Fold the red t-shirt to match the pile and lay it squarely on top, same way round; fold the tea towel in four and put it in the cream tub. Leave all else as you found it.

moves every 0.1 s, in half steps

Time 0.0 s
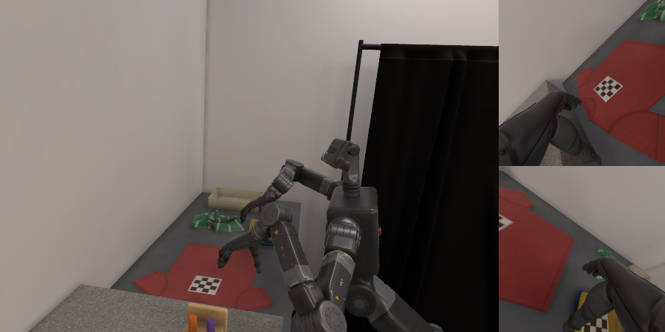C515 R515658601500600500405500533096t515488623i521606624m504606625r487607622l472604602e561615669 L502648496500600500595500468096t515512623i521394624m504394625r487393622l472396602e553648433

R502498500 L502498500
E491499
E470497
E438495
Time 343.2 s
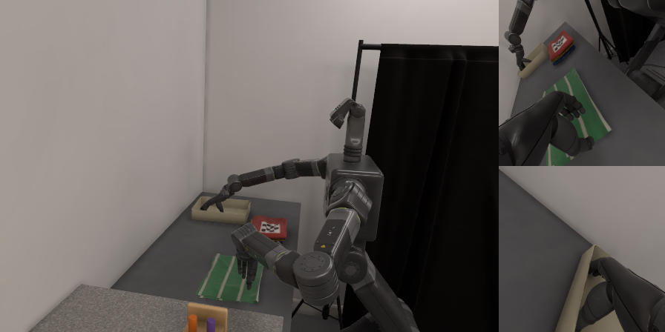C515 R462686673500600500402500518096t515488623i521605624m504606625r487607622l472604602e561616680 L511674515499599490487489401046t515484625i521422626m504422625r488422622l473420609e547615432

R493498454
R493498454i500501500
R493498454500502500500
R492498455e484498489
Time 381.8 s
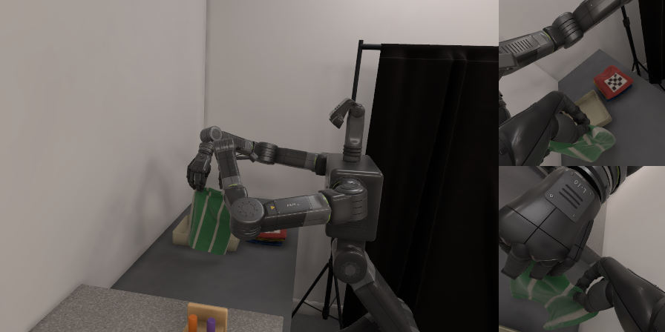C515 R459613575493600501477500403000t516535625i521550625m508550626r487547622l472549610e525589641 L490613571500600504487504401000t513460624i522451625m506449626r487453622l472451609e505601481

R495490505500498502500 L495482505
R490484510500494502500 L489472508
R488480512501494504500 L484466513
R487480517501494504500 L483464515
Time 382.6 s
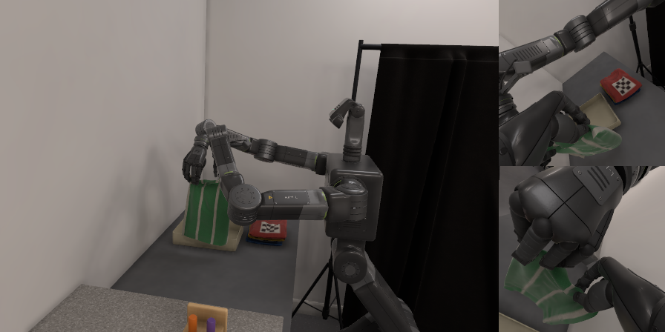C515 R453607581489599502485500401000t516535625i521550625m508550626r487547622l472549610e524585637 L483602577501600505487505401000t513460624i522451625m506449626r487453622l472451609e502594490

R492492522501494504500 L490486522
R492494522 L492490524
R493496526500496502500 L493490526502500502500
R495496527 L493492528
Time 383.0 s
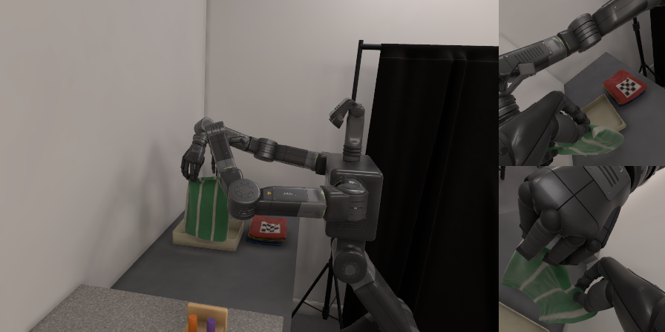C515 R450606586487599501488500401000t516535625i521550625m508550626r487547622l472549610e524584636 L481600582501600505486505401000t513460624i522451625m506449626r487453622l472451609e502592495

R495496529500496502500 L493492528
R496496531501498504500 L496492531
R498496535501498504500 L498494533
R499496537500496502500 L499494537502500500500
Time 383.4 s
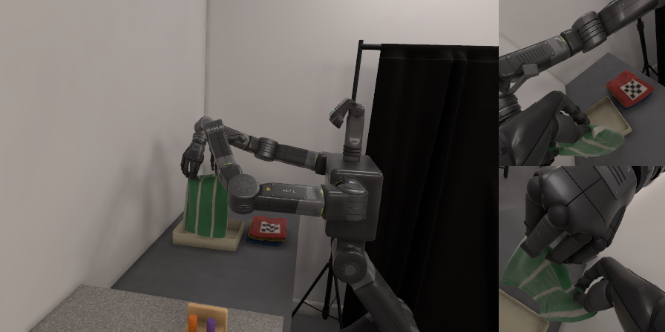C515 R449606592485599501490500401000t516535625i521550625m508550626r487547622l472549610e524583638 L479599588501600505486505401000t513460624i522451625m506449626r487453622l472451609e502590501

R499498539500496502500 L499494537
R501498538 L499494539
R501498538500498502500 L501496538
R501496536500498502500 L503496536
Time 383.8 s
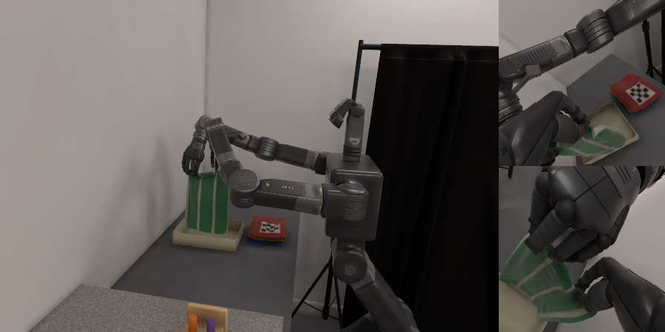C515 R448606601484599500493499400000t516535625i521550625m508550626r487547622l472549610e525583640 L479598597501600506486506401000t513460624i522451625m506449626r487453622l472451609e502588509

R502496532502498502500 L502498532e505490528
R504498524502498502500e503492507 L502498524e504488522
R505498515 L503496516
R503496507 L503496506
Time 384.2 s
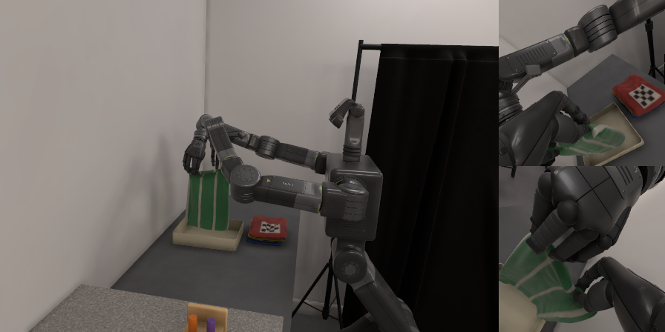C515 R448606606483599501494500400000t516535625i521550625m508550626r487547622l472549610e526582642 L478598602501600506486506401000t513460624i522451625m506449626r487453622l472451609e503586514

L502498500502498500500
hold
hold
L504498497
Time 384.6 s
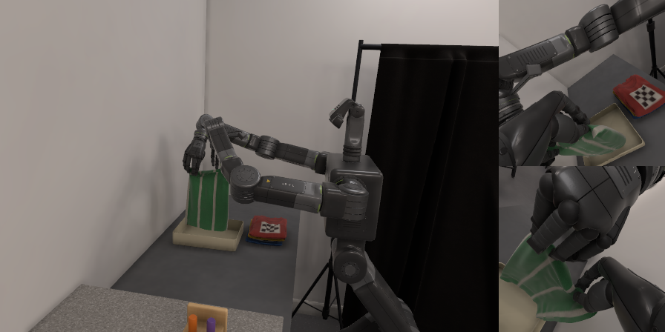C515 R448606607483599501494500400000t516535625i521550625m508550626r487547622l472549610e526582642 L478598602501600507487507401000t513460624i522451625m506449626r487453622l472451609e503586514

hold
R504498497
R503498495
hold
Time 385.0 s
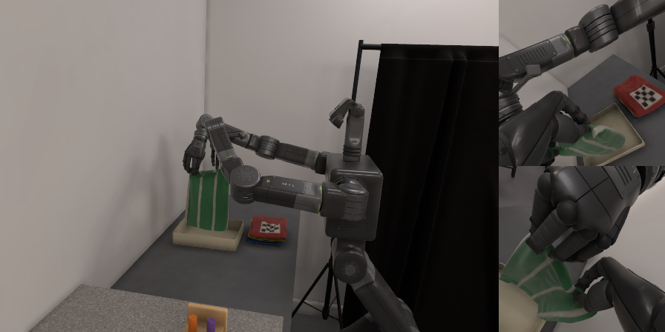C515 R448606606483599501493500400000t516535625i521550625m508550626r487547622l472549610e526582642 L479598603501600507487507401000t513460624i522451625m506449626r487453622l472451609e503586514

R503498495
hold
R504498497
hold
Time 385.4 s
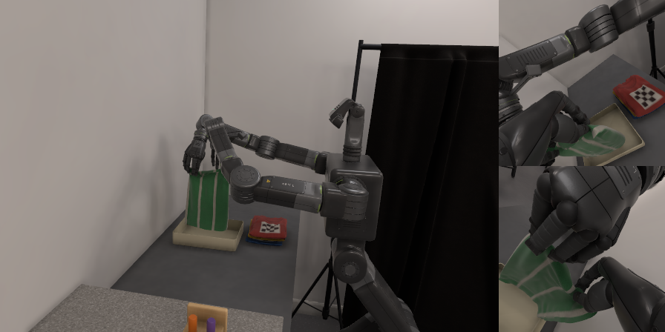C515 R448606606483599501494500400000t516535625i521550625m508550626r487547622l472549610e526582642 L479598603501600507487507401000t513460624i522451625m506449626r487453622l472451609e503586514

hold
hold
hold
hold
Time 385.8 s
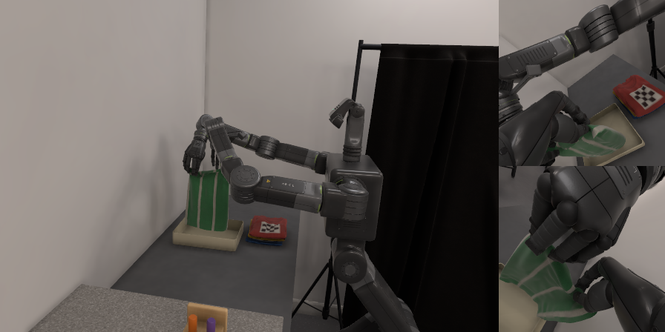C515 R448606606483599501494500400000t516535625i521550625m508550626r487547622l472549610e526582642 L478598603501600507487507401000t513460624i522451625m506449626r487453622l472451609e503586514

hold
hold
hold
hold
hold
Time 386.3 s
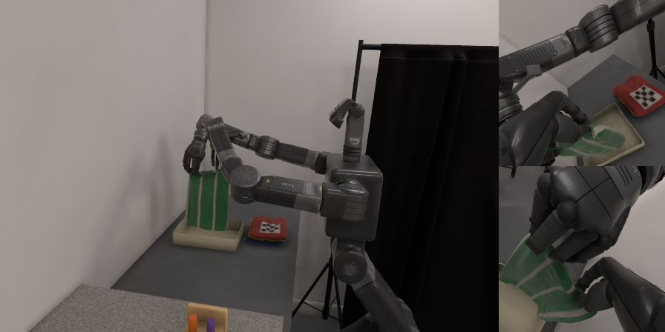C515 R448606606483599501494500400000t516535625i521550625m508550626r487547622l472549610e526582642 L478598603501600507487507401000t513460624i522451625m506449626r487453622l472451609e503586514

hold
hold
hold
R506504497 L504504497
R505512495 L505512495
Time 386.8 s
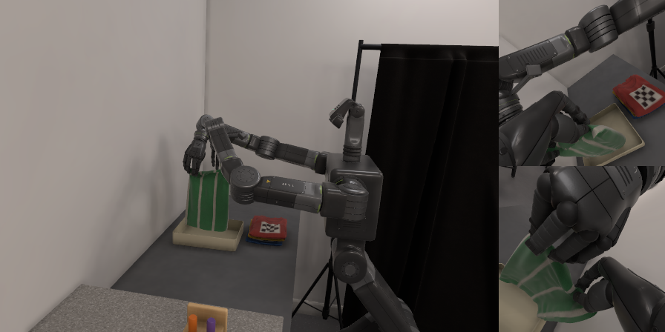C515 R448607606483599501494500400000t516535625i521550625m508550626r487547622l472549610e526582642 L479599602501600507487507401000t513460624i522451625m506449626r487453622l472451609e502587514

R505522495 L505522493
R507526495 L505528493
R507530495 L505530495
R505530495 L506530497
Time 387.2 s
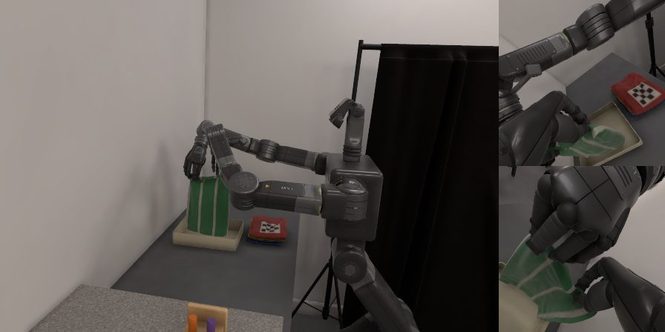C515 R449613605483599501494500400000t516535625i521550625m508550626r487547622l472549610e527587645 L479605602501600507487507401000t513460624i522451625m506449626r487453622l472451609e502591511

R506530497 L506532497
R504532497 L504532497
R504532497 L502532500502500500500
R504534499500502500500 L502534500
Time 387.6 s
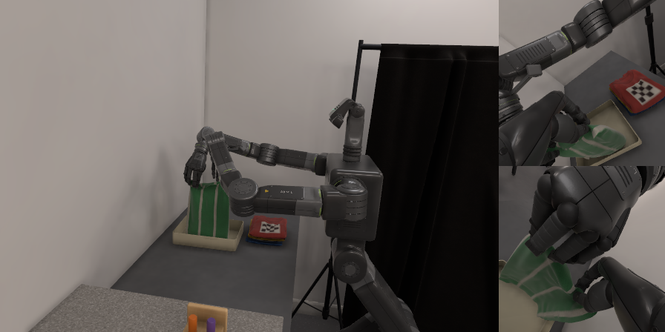C515 R449619605483599501494500400000t516535625i521550625m508550626r487547622l472549610e527591647 L480612602501600507487507401000t513460624i522451625m506449626r487453622l472451609e502596510

R502530500 L504530501502500500500
R502526502 L505526505504500499500
R506518509 L504520511
R508516519500502502500e510506519 L506518519
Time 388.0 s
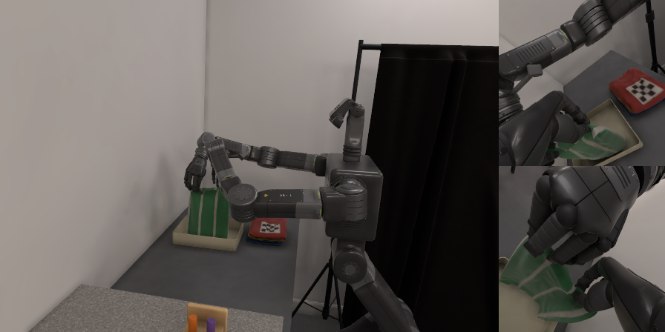C515 R450625606483599501493500400000t516535625i521550625m508550626r487547622l472549610e528595648 L480618603502600509487509401000t513460624i522451625m506449626r487453622l472451609e502600509

R507514527 L508514529502500502500
R508514531500502500500 L510514531
R509516529 L510514531504500499500
R507516527 L507514527
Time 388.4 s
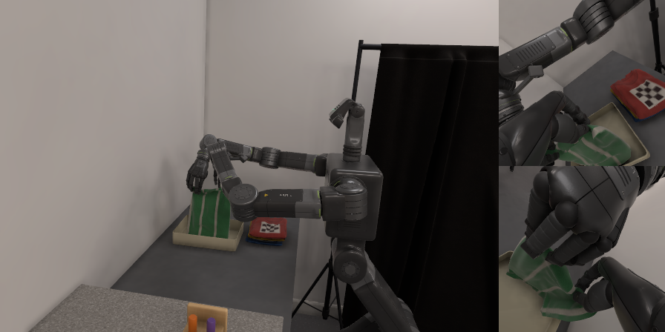C515 R451629613483598501491500400000t516535625i521550625m508550626r487547622l472549610e531597653 L481622611502599511487511401000t513460624i522451625m506449626r487453622l472451609e503602514

R507516525 L506516523
R507516525500502500500 L506516523502500502500e504502520
R508516523 L506518523e503502518
R508516523 L509518525502500500500
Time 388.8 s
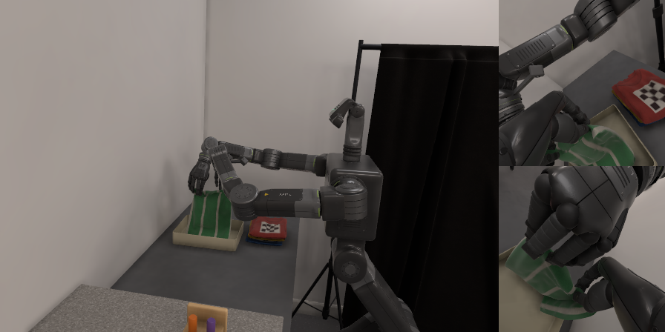C515 R452633619483598501490500400000t516535625i521550625m508550626r487547622l472549610e533599656 L482626616501599512487512402000t513460624i522451625m506449626r487453622l472451609e504603518

R508518523 L508518523
R506518523 L506518523502500500500
R506518523500502500500 L506518523e506500519
R506518523 L506518521e503490514
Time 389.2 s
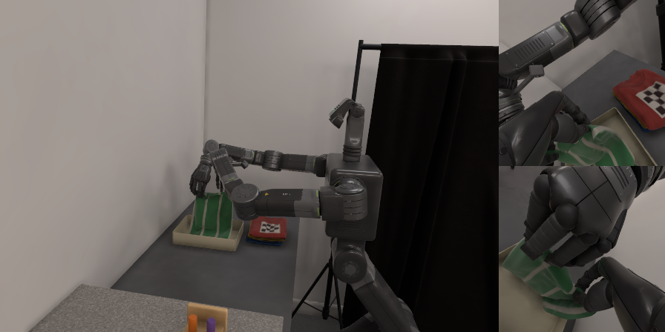C515 R453637624483599501490500401000t516535625i521550625m508550626r487547622l472549610e535601658 L483630622502599512487513402000t513460624i522451625m506449626r487453622l472451609e505604522

R506520523m497487493 L506518521502500502500e502488512
R508520523 L508520521e503488514
R506518523 L506518521502500500500e505488515
R506520521t505539480i498480490 L506518521502500500500e505490517
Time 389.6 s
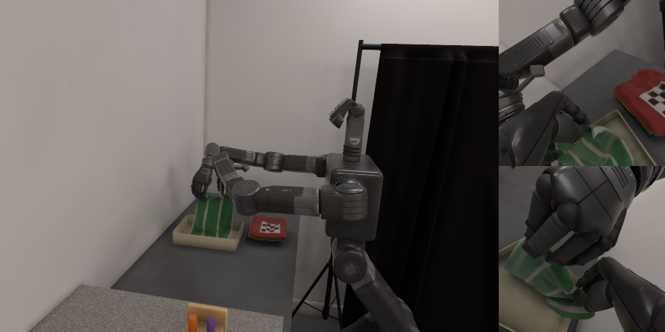C515 R453642630483598501489500401000t515535625i521551626m503549626r487547622l472549610e536603660 L484635627502599513487514402000t513460624i522451625m506449626r487453622l472451609e505601525

R506522521500502500500i498479490 L506520521e506490519
R508520521 L508520519502500500500e505490517
R508520521 L506522519e508492519
R506520519 L506522519502500500500e508494521
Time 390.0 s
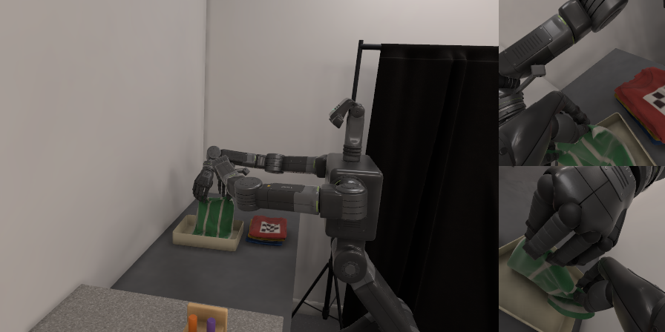C515 R454646634483598501489499401000t515535625i521551626m503549626r487547622l472549610e538605662 L485639631502599514487514402000t513460624i522451625m506449626r487453622l472451609e506599529

R506522519 L505522517e510504521
R506522519502502500500 L505522515502500502500e510514519
R507522517 L507524515e510516521
R507526517 L505524515502500500500e512516522
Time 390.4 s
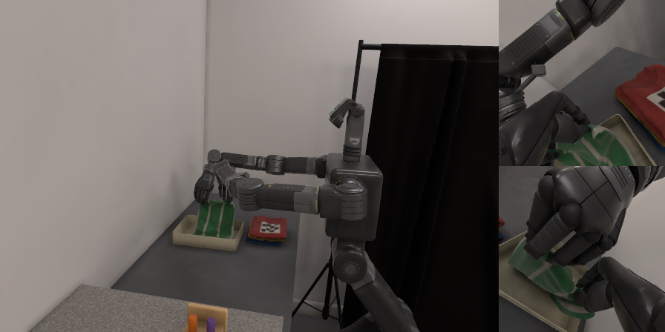C515 R455652639483599502488500401000t515535625i521551626m503549626r487547622l472549610e539607663 L485645636502599515487515402000t513460624i522451625m506449626r487453622l472451609e508601532

R505526515 L507524515502500500500e512516522
R505526515 L507526513
R504520511500502502500 L504524509502500500500
R504518509 L505520507502500500500
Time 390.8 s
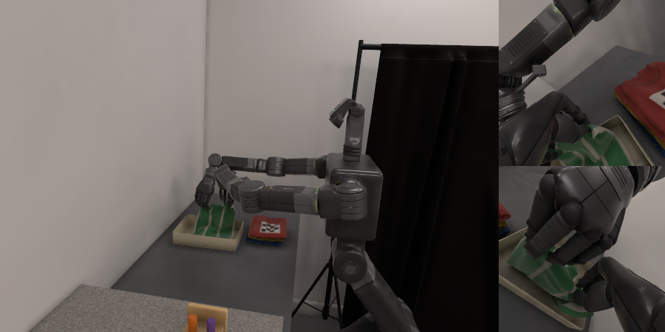C515 R456658643483598502487500401000t515535625i521551626m503549626r487547622l472549610e540610663 L486651639503599516487517402000t513460624i522451625m506449626r487453622l472451609e510604536

R505514505 L503512506
R505510503 L505508503
L502504500
L502500498
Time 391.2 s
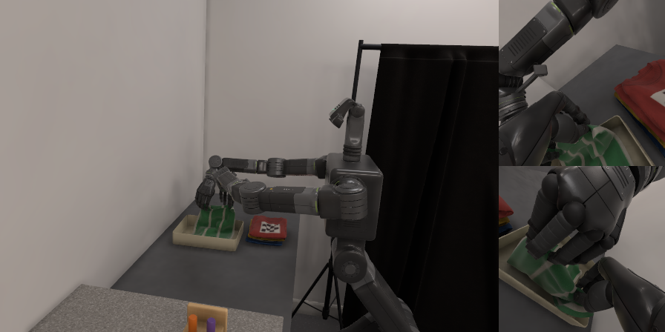C515 R456660644482598502487500401000t515535625i521551626m503549626r487547622l472549610e540611663 L486653640502599517487517402000t513460624i522451625m506449626r487453622l472451609e511606538

hold
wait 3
L503496495
hold
L501496496
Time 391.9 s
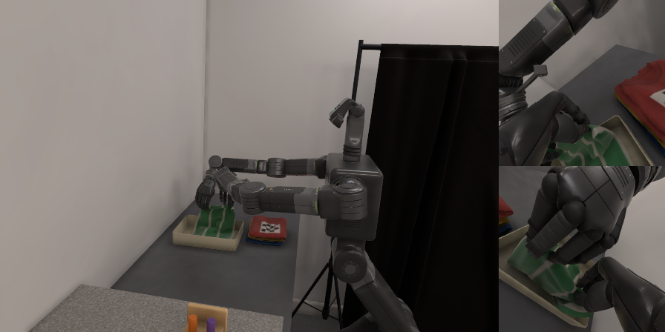C515 R456660644482598502487500401000t515535625i521551626m503549626r487547622l472549610e540611663 L486653640502599517487517402000t513460624i522451625m506449626r487453622l472451609e511606537

hold
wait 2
R501490494 L503488493
R500482490500498500500 L500480490
R499472484500496500500 L499470484
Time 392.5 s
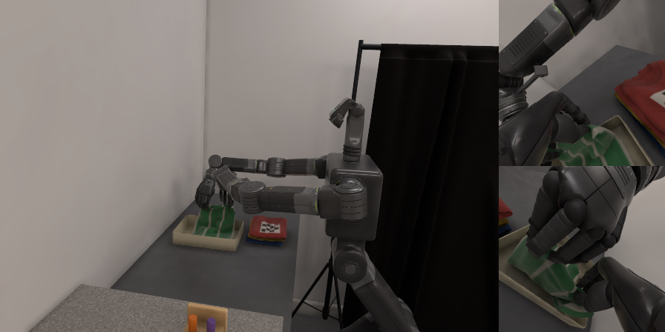C515 R456659643482598502487500401000t515535625i521551626m503549626r487547622l472549610e540610663 L486652639502599517487517402000t513460624i522451625m506449626r487453622l472451609e510605536

R498466480500496500500 L498464480498500500500
R496462478500496500500 L496460478
R496462480500496500500 L496460480498500500500
R496464480500496500500 L498462478
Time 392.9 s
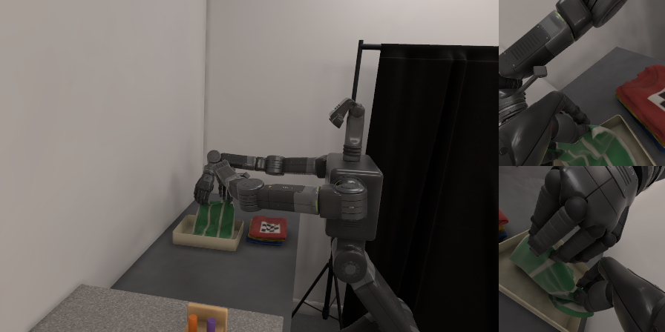C515 R455652639483598501491500400000t515535625i521551626m503549626r487547622l472549610e538608662 L485644635502599515487515402000t513460624i522451625m506449626r487453622l472451609e508601533

R498464478500496500500 L496462478498500500500e491474485
R498466476500496500500e488478492 L498462478
R496464476500496500500e486476488 L496462476498500500500
R496464476502496500500 L498462476498500498500
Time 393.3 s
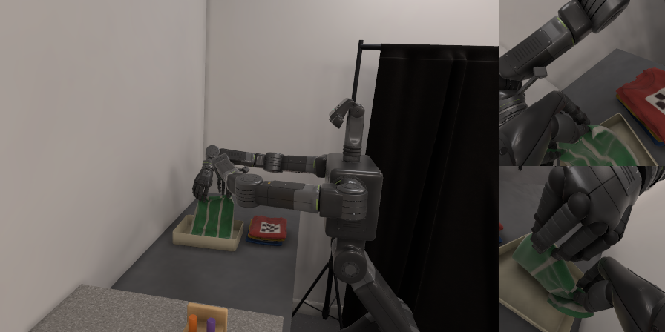C515 R454645635483598501493500400000t515535625i521551626m503549626r487547622l472549610e536603660 L484636631502599514487514402000t513460624i522451625m506449626r487453622l472451609e506596529

R495466474502496500500 L495466474
R495466472502494500500 L495466474498500500500
R495464472502494500500 L493466473e495476483
R495466472502496502500 L493466471498500500500e495472483
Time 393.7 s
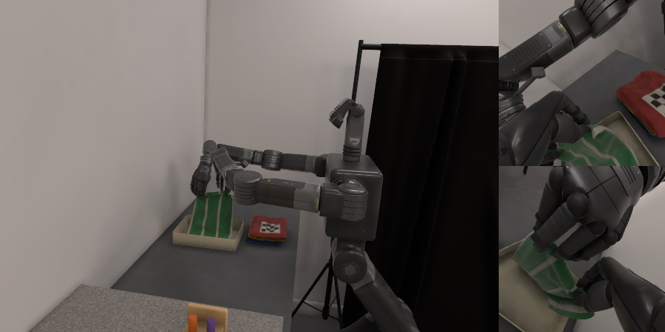C515 R452638630483599501497501400000t515535625i521551626m503549626r487547622l472549610e533600657 L482630626502599513487513402000t513460624i522451625m506449626r487453622l472451609e505592525

R493466473502496502500 L495466472
R493468471502494500500 L495466472498500500500
R493466471502494500500 L493466473498500500500
R494468471502496500500 L493468471
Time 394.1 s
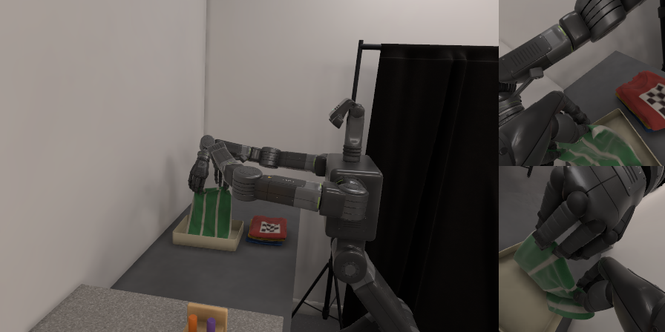C515 R450632624483598502501502400000t515535625i521551626m503549626r487547622l472549610e530596652 L481623621502599511487511401000t513460624i522451625m506449626r487453622l472451609e504587521

R494466471502496502500 L494468471498500500500
R493466471502494502500 L494466471
R493468471502492500500 L493466471498500500500
R493468471504492499500 L493468471498500500500
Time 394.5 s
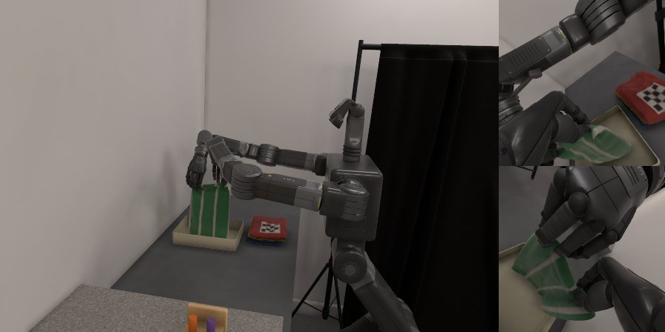C515 R449626619482598502505503400000t515535625i521551626m503549626r487547622l472549610e527591646 L479617615501599510487510401000t513460624i522451625m506449626r487453622l472451609e503584517

R494468471504492501500 L492468471496500501500
R494468471504492501500 L493468471
R493468473504492501500 L493468473498500500500
R493472473504492501500 L493472475498500500500
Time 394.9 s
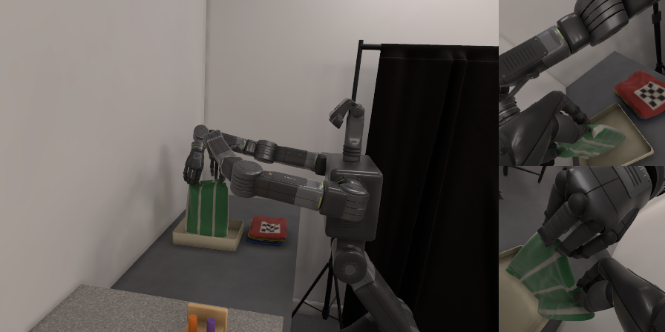C515 R447619613482598504511506401000t516535625i521551626m503549626r487547622l472549610e524585636 L477611610501600508487508401000t513460624i522451625m506449626r487453622l472451609e503581514

R496476476504494501500 L494474477498500500500e500482492
R499482482504496501500e488464427 L497480482
R504486487502496500500e491470432 L500486488498500500500
Re496484456 L501492494
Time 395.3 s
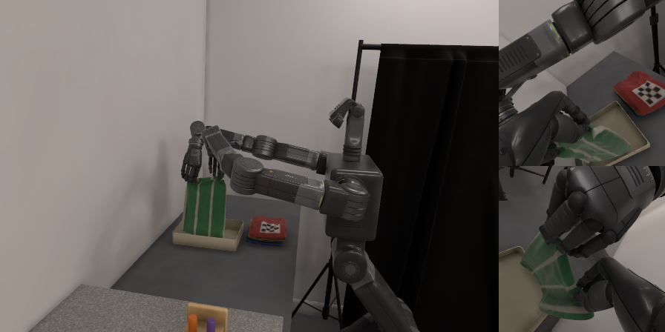C515 R445616610481598505515508401000t516535625i521551626m503549626r487547622l472549610e522578622 L476607606501600507487507401000t513460624i522451625m506448626r487453622l472451609e503578512

R507498497
hold
hold
hold
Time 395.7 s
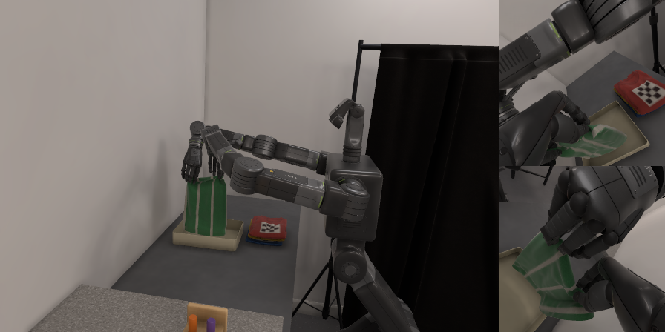C515 R446616610482598505515508401000t516535625i521551626m503549626r487547622l472549610e522577621 L475607606501600507487507401000t513460624i522451625m506449626r487453622l472451609e503578512

hold
hold
hold
hold
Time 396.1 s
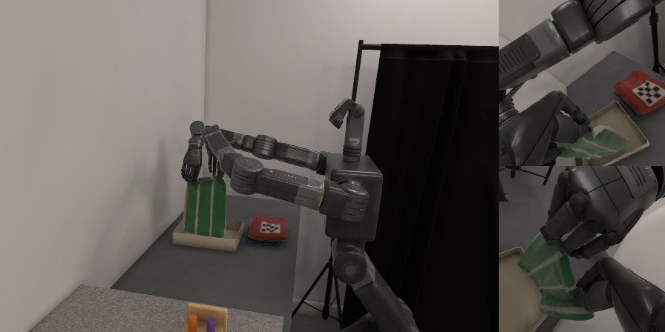C515 R446616609482598505515508401000t516535625i520551626m503549626r487547622l472549610e522577621 L475607606501600507487507401000t513460624i522451625m506449626r487453622l472451609e503578512

hold
hold
hold
hold
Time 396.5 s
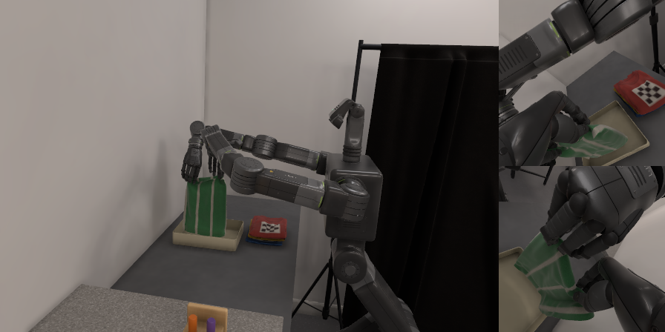C515 R446616609482598505515508401000t516535625i520551626m503549626r487547622l472549610e522578621 L475607606501600507487507401000t513460624i522451625m506449626r487453622l472451609e503578512

hold
hold
hold
hold
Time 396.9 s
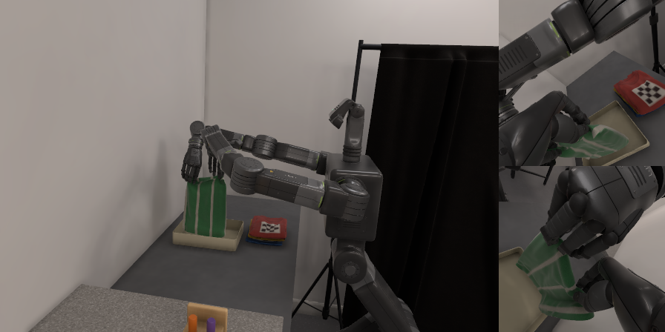C515 R446616609482598505515508401000t516535625i520551626m503549626r487547622l472549610e522578621 L475607606501600507487507401000t513460624i522451625m506449626r487453622l472451609e503578512

hold
R503504495 L503504495
R500510492500500502500e497516519 L502510491
R500518490e500526533 L500518488
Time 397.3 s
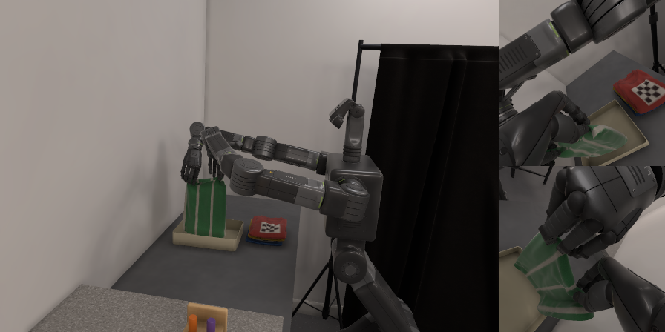C515 R445617609481598505515508401000t516535625i521551626m503549626r487547622l472549610e522579623 L475608605501600507487507401000t513460624i522451625m506448626r487453622l472451609e503579511

R502522489 L500520488
R504524491500500502500 L502522491
R505522493 L505522493
R506520497498500502500 L505520495
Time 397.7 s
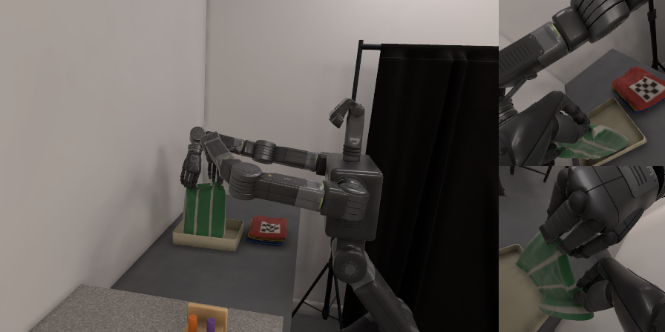C515 R445622607480598506515509401000t516535625i521551626m503549626r487547622l472549610e522585630 L475614604501600507487507401000t513460624i522451625m506448626r487453622l472451609e502582509

R506518497 L504518497
R508516500 L506516501502500500500
R513516506 L513514504
R518514511 L518514509502500500500
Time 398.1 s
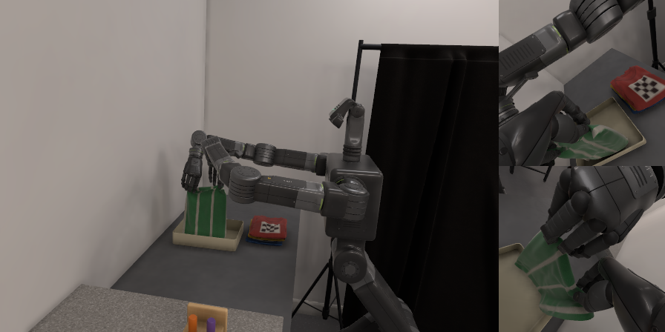C515 R446626608480598505515508401000t516535625i521551626m503549626r487547622l472549610e523589635 L476617604501600507487507401000t513460624i522451625m506448626r487453622l472451609e502584508

R521512512 L521512514502500500500
R521510512 L521512514502500500500
R519510513 L519510515502500500500
R519510513 L517510515502500500500e501500508
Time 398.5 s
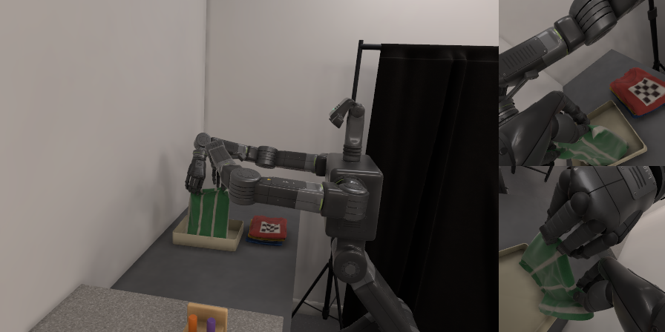C515 R450629611480598505515508401000t516535625i521551626m503549626r487547622l472549610e526594643 L480621608501600509487509401000t513460624i522451625m506448626r487453622l472451609e502586509

R519508513 L517510515502500500500
R517508513 L515508515
R515508515 L515510515502500500500
R513508516 L513508516
